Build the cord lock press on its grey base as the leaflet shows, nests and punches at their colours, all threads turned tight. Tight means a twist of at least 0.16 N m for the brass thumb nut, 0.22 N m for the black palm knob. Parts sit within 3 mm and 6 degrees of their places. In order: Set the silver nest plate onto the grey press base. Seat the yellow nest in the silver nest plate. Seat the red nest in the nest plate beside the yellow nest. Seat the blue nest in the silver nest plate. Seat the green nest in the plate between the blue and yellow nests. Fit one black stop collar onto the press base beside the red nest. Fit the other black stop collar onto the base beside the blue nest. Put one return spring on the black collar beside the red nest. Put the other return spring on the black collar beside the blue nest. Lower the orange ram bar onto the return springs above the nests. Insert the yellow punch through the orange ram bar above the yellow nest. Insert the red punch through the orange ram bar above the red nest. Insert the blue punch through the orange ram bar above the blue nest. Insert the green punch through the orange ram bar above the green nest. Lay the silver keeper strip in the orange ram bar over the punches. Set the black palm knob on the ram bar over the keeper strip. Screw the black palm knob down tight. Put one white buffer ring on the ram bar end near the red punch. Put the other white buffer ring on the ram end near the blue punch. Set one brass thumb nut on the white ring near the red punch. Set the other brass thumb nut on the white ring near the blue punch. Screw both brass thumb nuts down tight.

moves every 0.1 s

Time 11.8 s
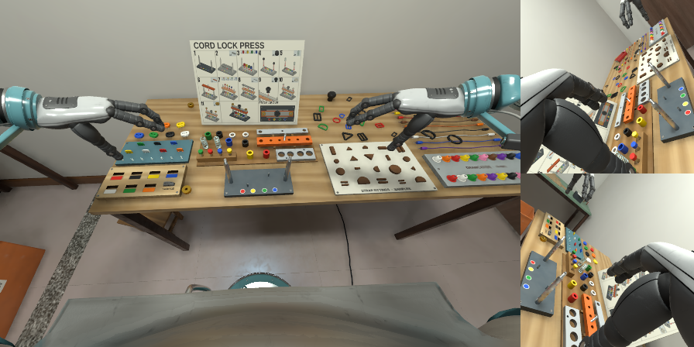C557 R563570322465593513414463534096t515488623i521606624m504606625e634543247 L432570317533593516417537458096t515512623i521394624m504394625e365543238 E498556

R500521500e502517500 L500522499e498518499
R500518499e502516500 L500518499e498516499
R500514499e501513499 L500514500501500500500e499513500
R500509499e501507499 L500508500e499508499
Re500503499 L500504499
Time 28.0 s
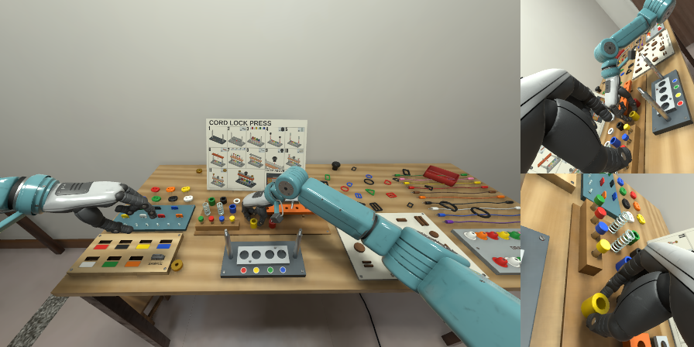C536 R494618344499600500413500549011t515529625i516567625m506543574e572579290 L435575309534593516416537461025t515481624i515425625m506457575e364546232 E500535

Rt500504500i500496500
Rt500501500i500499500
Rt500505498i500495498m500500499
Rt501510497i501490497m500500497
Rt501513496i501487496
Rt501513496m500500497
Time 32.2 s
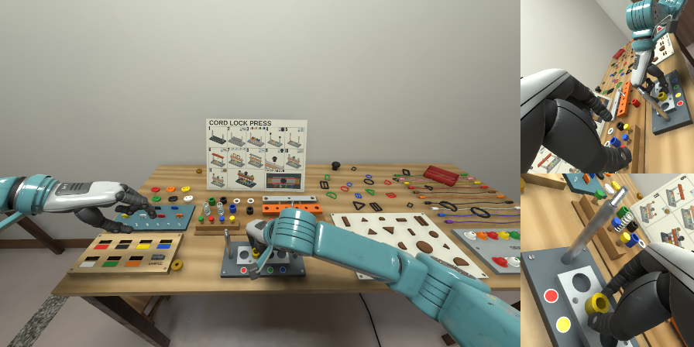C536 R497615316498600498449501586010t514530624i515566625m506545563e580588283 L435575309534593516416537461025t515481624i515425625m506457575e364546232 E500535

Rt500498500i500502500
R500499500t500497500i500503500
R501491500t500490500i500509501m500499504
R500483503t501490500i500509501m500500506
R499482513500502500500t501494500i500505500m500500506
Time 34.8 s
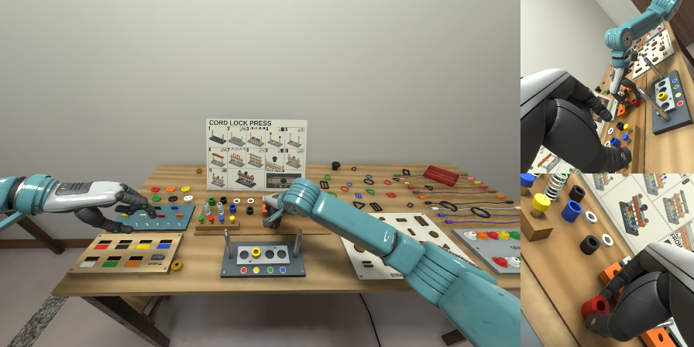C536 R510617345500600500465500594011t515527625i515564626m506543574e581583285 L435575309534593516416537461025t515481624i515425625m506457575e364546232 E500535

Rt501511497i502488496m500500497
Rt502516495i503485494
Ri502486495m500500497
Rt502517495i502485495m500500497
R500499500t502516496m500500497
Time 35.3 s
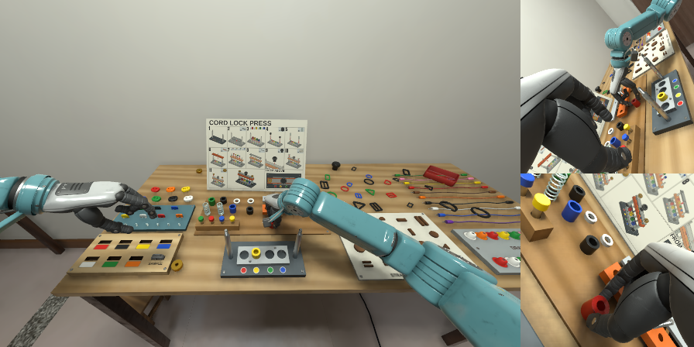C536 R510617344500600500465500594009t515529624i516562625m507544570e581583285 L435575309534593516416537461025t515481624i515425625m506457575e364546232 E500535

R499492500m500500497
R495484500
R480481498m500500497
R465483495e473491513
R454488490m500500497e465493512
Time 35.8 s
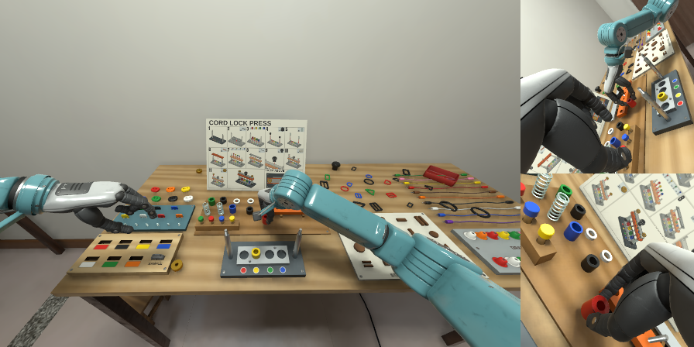C536 R504611344500600500465500594009t515529624i515562625m507544566e575580289 L435575309534593516416537461025t515481624i515425625m506457575e364546232 E500535

R453493484e463496508
R463495471
R478495458500499501500m500501498
R493497450
R503501451
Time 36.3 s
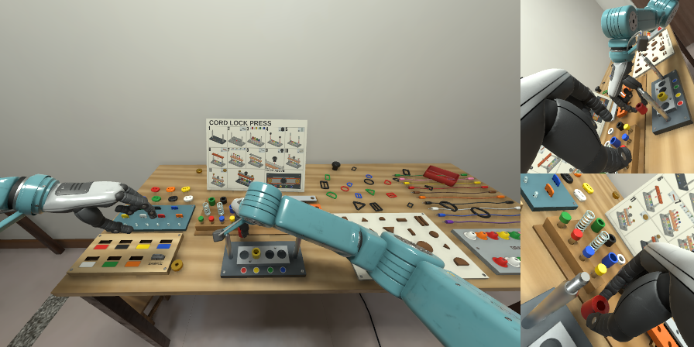C536 R486607326499600501464499593010t515529624i515562625m507545563e564582289 L435575309534593516416537461025t515481624i515425625m506457575e364546232 E500535

R506507463
R504511478499500500500
R502509491
hold
hold
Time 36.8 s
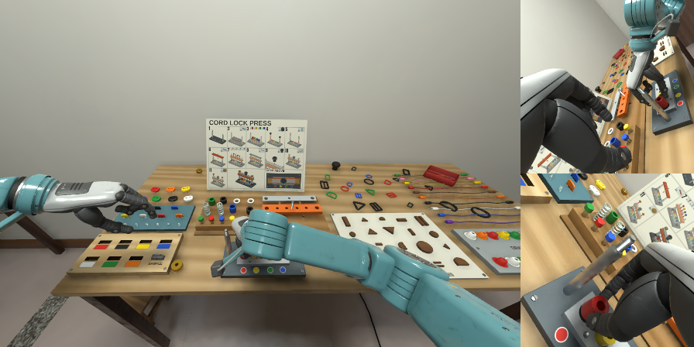C536 R488611315499600500464500593010t515529624i515562625m507545562e567587286 L435575309534593516416537461025t515481624i515425625m506457575e364546232 E500535

hold
R501500500499500500500
R501500501498500500500
R501501502497500500500
hold
R500502500
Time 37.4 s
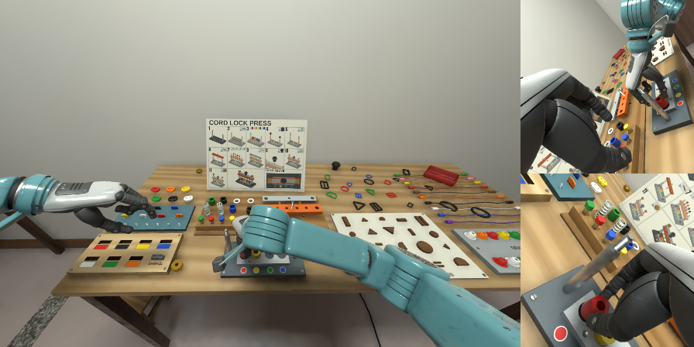C536 R488611316499600497464502593010t515529624i515562625m507545562e567587286 L435575309534593516416537461025t515481624i515425625m506457575e364546232 E500535

R500504499
R500505500
R500505500
R500505500
R500505500
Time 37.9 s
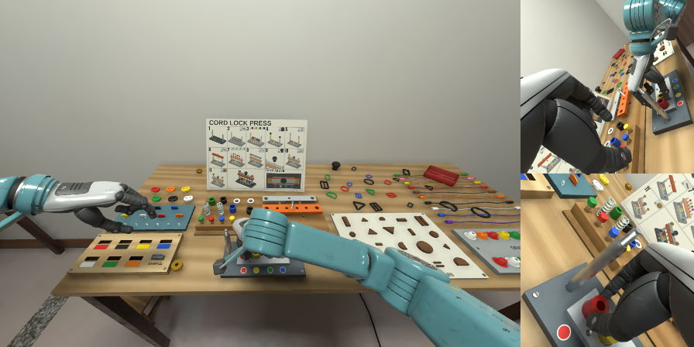C536 R488613316499600497464502593010t515529624i515562625m507545562e567588285 L435575309534593516416537461025t515481624i515425625m506457575e364546232 E500535

R500505500
R500505500e502499500
R500504500
hold
hold
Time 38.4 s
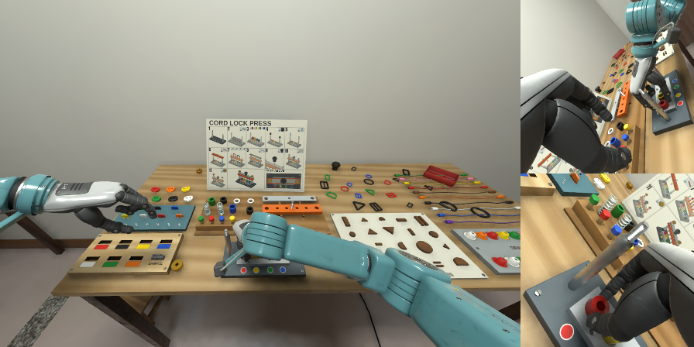C536 R488615316499600497464502593009t515529624i515562625m507545562e568588285 L435575309534593516416537461025t515481624i515425625m506457575e364546232 E500535

R501502500t501508498i501493498 L505505507499497501500t500498500i500502500
R501503499t499500500i500501500 L512511516498494503500t501494500i501506500m500500498
Rt500499500i500501500 L521518527497489504500t500499500i500501500m500500499
R501502500500500499500t500499500i500502500 L526522536496485506500t500502500i500499500m499500500
R501501500t500499500i500503500 L530524540496483506500m500500501
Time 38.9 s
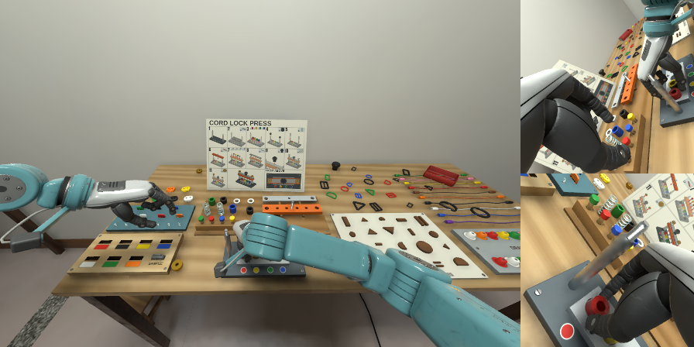C536 R488615316499600498464502593012t515527625i515563625m507545562e568588285 L443582319526595515420530448021t515479624i515428625m506457573e368559245 E500535

R501499500t500498500i500503500 L531524541496483507500
R502492499t500491500i500511501m500499504 L531525540496483507500
R505483499500499500500t499489499i500510500m500499506 L531526541495483506500
R518476499502495502500t500493500i500507500m500500506 L530526541495483505500
R533473498504490503500t500499500i500502500m499500506 L530526541495484505500
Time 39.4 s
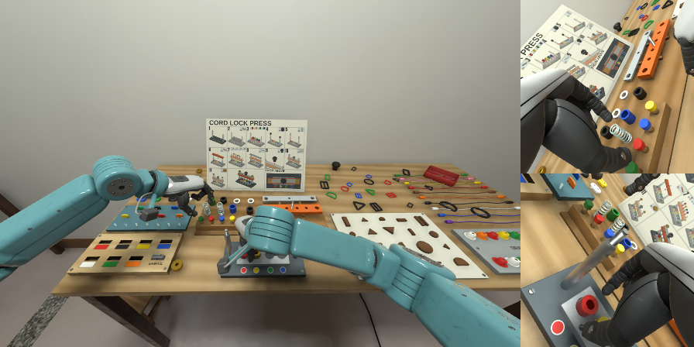C536 R492609315498600499462501592026t515518624i515574625m507544568e571586286 L458595340512599512437516424024t515481624i515427625m506457574e387572270 E500535

R542471496506488503500m499500506 L530527540495485504500
R545469495506487503500 L529528539495486504500
R546469496505486503500m500500503e557481484 L525529535495486504500
R546469496505486503500e558478479 L521529530495485504500
R546469496505487504500 L513522519495487503500
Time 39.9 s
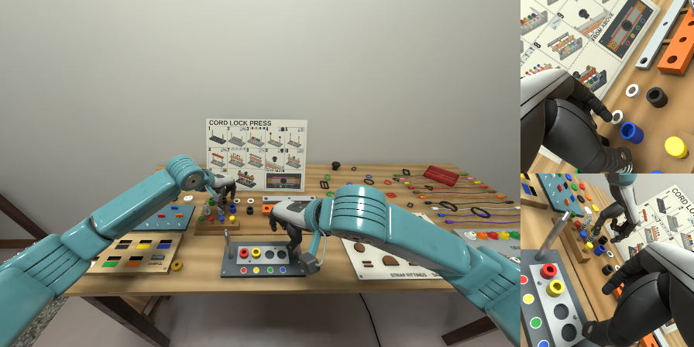C536 R515593314492599508441488580025t515519624i515575625m506544574e600578279 L472610359503600503459504409024t515481624i515427625m506457574e410577285 E500535

R546470496505487504500 L506514508497491503500
R546470496505487504500 L501507502499495502500
R547470497504487505500
R547470497504487505500
R547470497504487505500
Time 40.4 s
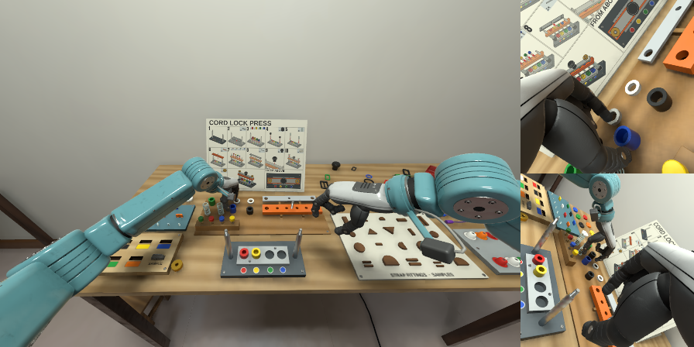C536 R537578312482597514427477564025t515519624i515575625m506544574e625564257 L473614361500600500467500406024t515481624i515427625m506457574e415577287 E500535

R547471496503486505500
R547474496503486506500
R542484497504486506500
R535494498504487505500
R526507498502491503500
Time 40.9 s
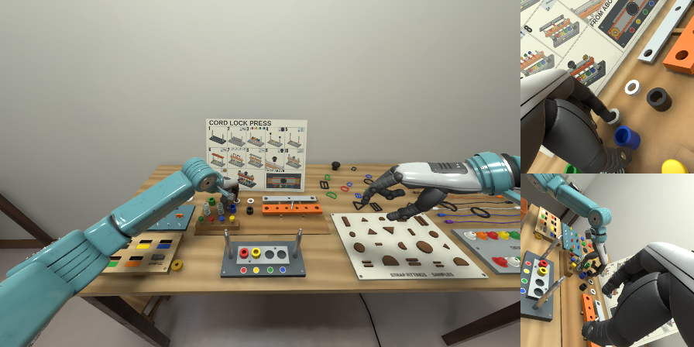C536 R562566311467593515416464540025t515519624i515575625m506544574e634551238 L473614361500600500467500406024t515481624i515427625m506457574e415577287 E500535

R518518498501496502500
R510524498
R505523499500499500500
R501515500
hold
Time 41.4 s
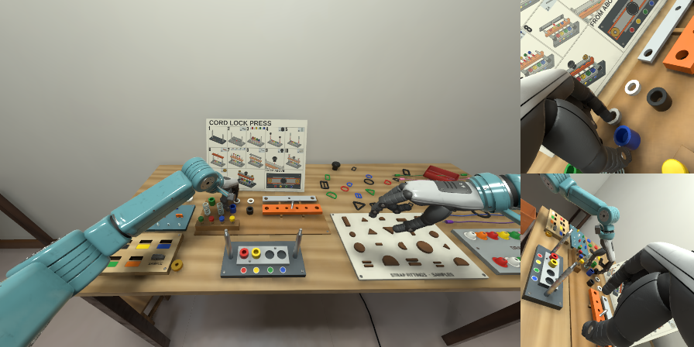C536 R567575310465592514415462536025t515519624i515575625m506544574e635546233 L473614361500600500467500406024t515481624i515427625m506457574e415577287 E500535

hold
hold
L501504500499500499500t500495500i500504500
L501508499
L501509499i500504500
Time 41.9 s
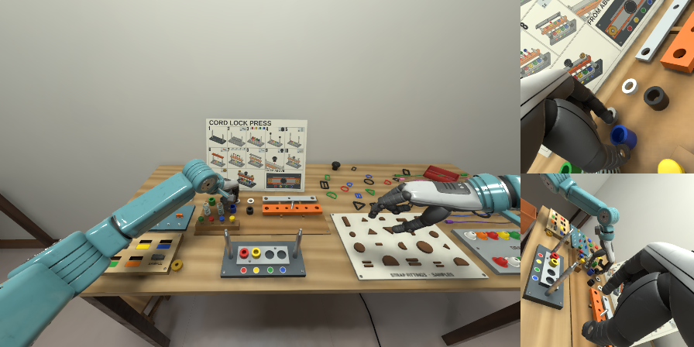C536 R567575310465593514415462536025t515519624i515575625m506544574e635546233 L474616361501600500467500406018t515477624i515430625m506457574e415578287 E500535

L500508500t500497500i500504500
L500505500t500497500i500504500
Li500504500
Lt500497500i500504500
Lt500497500i500504500
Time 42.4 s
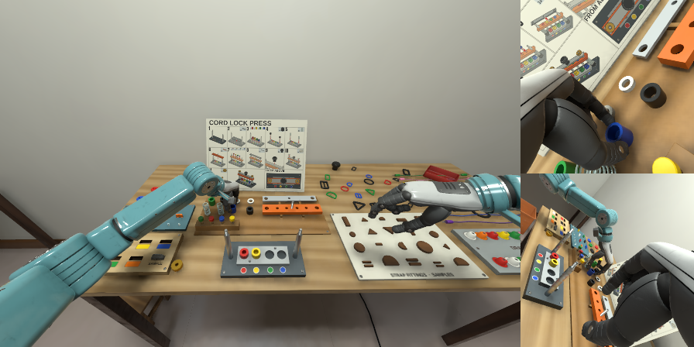C536 R567575310465593514415462536025t515519624i515575625m506544574e635546233 L474617361501600499467500406012t515473624i516435625m506457574e415579286 E500535

Lt500497500i500504500
Lt500499500i500502499
Lt500493498i501508497m500500498
Lt501487497i502513496m500500497
Lt501485496i502514496m500500497
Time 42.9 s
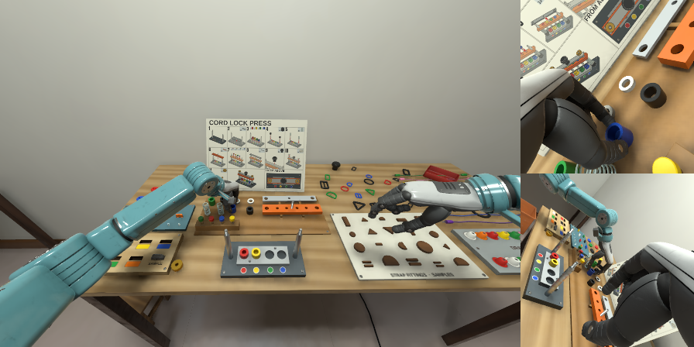C536 R567575310465593514415462536025t515519624i515575625m506544574e635546233 L474617361501600499467500406010t515472624i516437625m507456572e415579286 E500535

Lm500500497
L500498500t501485496i502514496m500500497
L500490499m500500497
L503480497m500500497
L512475487
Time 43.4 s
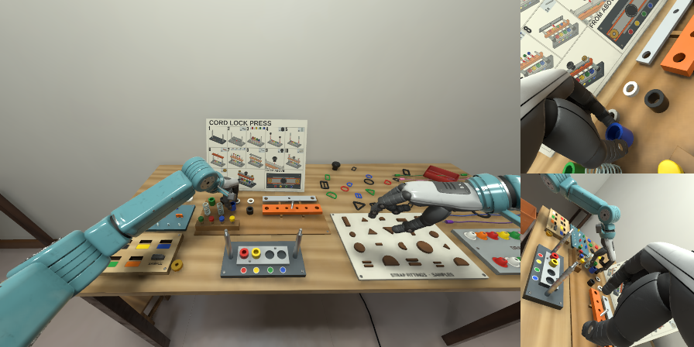C536 R567575310465593514415462536025t515519624i515575625m506544574e635546233 L475612360501600500467500406009t515471624i516437625m507456568e415578287 E500535

L523474475m500500497e502493504
L532482465e506498503
L536491460m500500497e511504502
L537498458e516508501
L538500458e519509501
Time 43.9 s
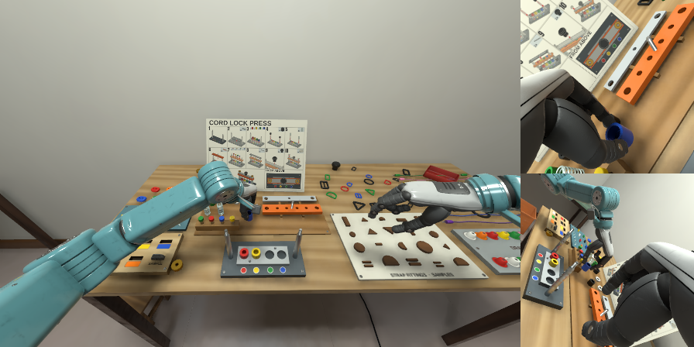C536 R567575310465593514415462536025t515519624i515575625m506544574e635547233 L492605341501600500467500406009t515471624i516437625m507456564e419578288 E500535

L538501458m500499499
L538503459
L537505459
L535507460
L527510470
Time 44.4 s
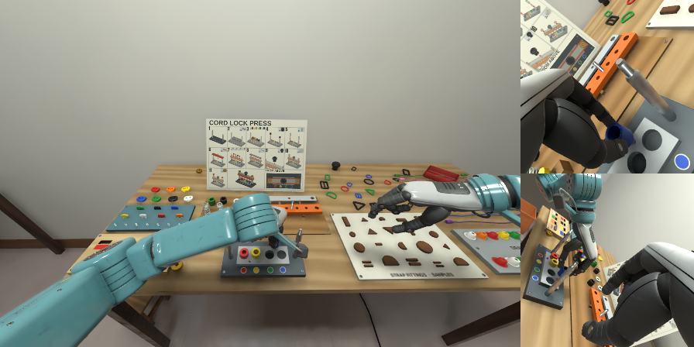C536 R567575310465593514415462536025t515519624i515575625m506544574e635546233 L512608319501600500467500406010t515471624i516437625m507455563e433584288 E500535

L517512482
L508509492
hold
hold
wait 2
L499500500499500500500
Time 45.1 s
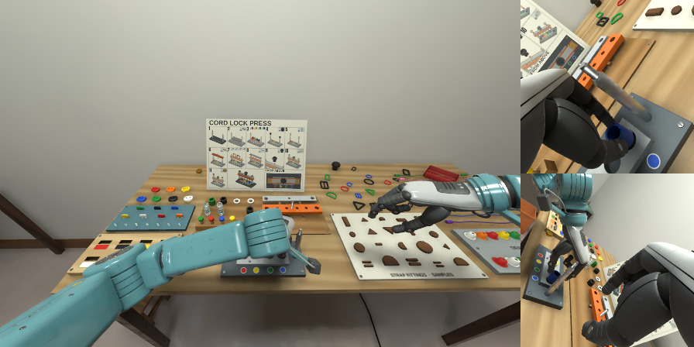C536 R567575310465593514415462536025t515519624i515575625m506544574e635546233 L515611316501600499467500406010t515471624i516437625m507455563e437586286 E500535

L500502500
L500504500
L500505500
L500505501
L500505501
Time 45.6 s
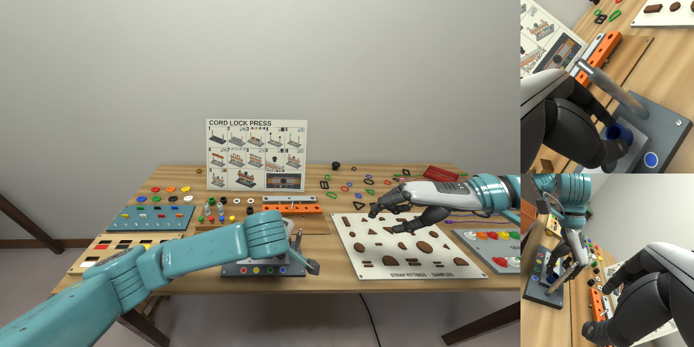C536 R567575310465593514415462536025t515519624i515575625m506544574e635546233 L515613316501600499467499406010t515471624i516437625m507455563e436587286 E500535

L500504500
L500504500
L500505500
L500504500
hold
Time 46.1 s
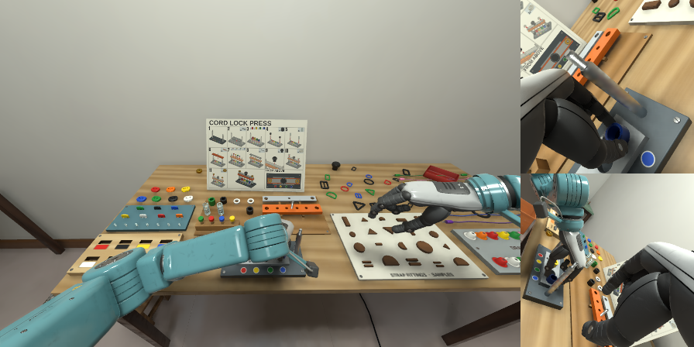C536 R567575310465593514415462536025t515519624i515575625m506544574e635546233 L515615316501600499467499406010t515471624i516438625m507455563e436588285 E500535

hold
L500502499t501492498i501507498
Lt500501500i500501500
L499501499i500499500
L499501499t500502500i500499500e498498502
L499500499t500502500i500498500
L500497499t500503500i500497500
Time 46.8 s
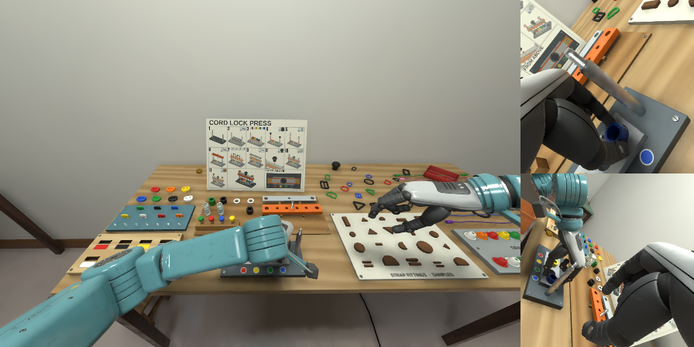C536 R567575310465593514415462536025t515519624i515575625m506544574e635546233 L514615316501600499467499406013t515474624i515435625m507455563e435587286 E500535

L500490500t500507500i500490500m500501504
L499482503500501500500t500506500m500502507
L494479514500503500500i500494500m500502507
L488480527500506500500i500499500m499500506
L482484541500506500500m499499504
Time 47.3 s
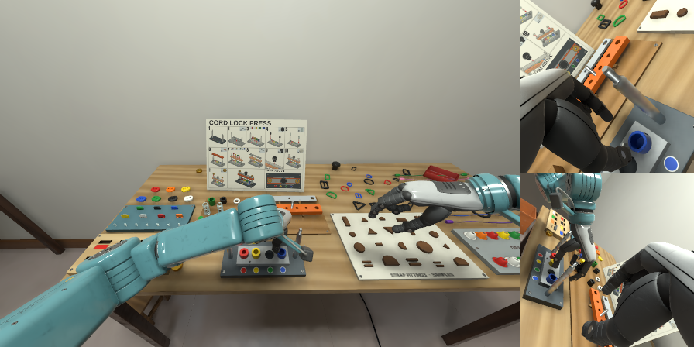C536 R567575310465593514415462536025t515519624i515575625m506544574e635546233 L512607321501600499463499407023t515480624i515426626m507457571e434583288 E500535

L478489548500505500500m500499503
L475492551500505500500
L474492550501506500500e484483506
L470493547501506500500m500500501e484483505
L464493544501506500500
